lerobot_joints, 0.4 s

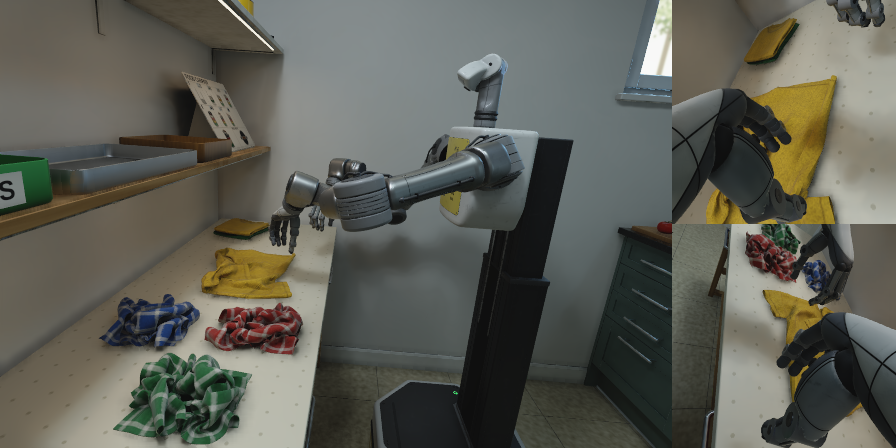R joints 19 38 -14 132 62 -91 -8, 507 -205 940, 0 0 -100, 49 87 0, 60, tips 12 13 134, 25 89 136, 6 89 136, -12 89 131. L joints 65 47 -75 113 55 -50 32, 614 33 931, 0 1 -100, -58 81 0, 59, tips 12 -13 134, 25 -89 136, 6 -89 135, -11 -89 132. Torso joints 750. Base. Camera 441 1148 1313, 2 -97 -26, -100 -4 7
{"right_j1.pos": 18.9, "right_j2.pos": 37.9, "right_j3.pos": -13.5, "right_j4.pos": 131.9, "right_j5.pos": 61.9, "right_j6.pos": -91.5, "right_j7.pos": -8.0, "right_grip.pos": 58, "right_thumb_x.pos": 12.4, "right_thumb_y.pos": 12.8, "right_thumb_z.pos": 134.2, "right_index_x.pos": 25.1, "right_index_y.pos": 88.9, "right_index_z.pos": 135.5, "right_middle_x.pos": 6.1, "right_middle_y.pos": 88.8, "right_middle_z.pos": 135.7, "right_ring_x.pos": -11.6, "right_ring_y.pos": 89.3, "right_ring_z.pos": 131.3, "left_j1.pos": 65.0, "left_j2.pos": 47.3, "left_j3.pos": -75.5, "left_j4.pos": 112.5, "left_j5.pos": 55.5, "left_j6.pos": -49.5, "left_j7.pos": 31.6, "left_grip.pos": 57, "left_thumb_x.pos": 12.4, "left_thumb_y.pos": -12.9, "left_thumb_z.pos": 134.1, "left_index_x.pos": 24.9, "left_index_y.pos": -88.5, "left_index_z.pos": 135.7, "left_middle_x.pos": 6.4, "left_middle_y.pos": -88.5, "left_middle_z.pos": 135.4, "left_ring_x.pos": -11.4, "left_ring_y.pos": -89.4, "left_ring_z.pos": 131.7, "t1.pos": 750.2, "forward.pos": 0.0, "left.pos": 0.0, "turn_left.pos": 0.0}

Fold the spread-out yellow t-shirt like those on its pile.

{"right_j1.pos": 18.7, "right_j2.pos": 38.1, "right_j3.pos": -13.3, "right_j4.pos": 132.5, "right_j5.pos": 62.1, "right_j6.pos": -91.6, "right_j7.pos": -7.8, "right_grip.pos": 58, "right_thumb_x.pos": 12.8, "right_thumb_y.pos": 12.6, "right_thumb_z.pos": 134.3, "right_index_x.pos": 25.1, "right_index_y.pos": 89.0, "right_index_z.pos": 135.5, "right_middle_x.pos": 6.1, "right_middle_y.pos": 88.9, "right_middle_z.pos": 135.7, "right_ring_x.pos": -11.5, "right_ring_y.pos": 89.4, "right_ring_z.pos": 131.3, "left_j1.pos": 65.0, "left_j2.pos": 47.4, "left_j3.pos": -75.4, "left_j4.pos": 113.1, "left_j5.pos": 55.1, "left_j6.pos": -49.8, "left_j7.pos": 32.0, "left_grip.pos": 58, "left_thumb_x.pos": 12.2, "left_thumb_y.pos": -12.6, "left_thumb_z.pos": 134.1, "left_index_x.pos": 24.9, "left_index_y.pos": -88.6, "left_index_z.pos": 135.7, "left_middle_x.pos": 6.4, "left_middle_y.pos": -88.6, "left_middle_z.pos": 135.4, "left_ring_x.pos": -11.4, "left_ring_y.pos": -89.5, "left_ring_z.pos": 131.7, "t1.pos": 750.2, "forward.pos": 80.8, "left.pos": 41.2, "turn_left.pos": -2.3}
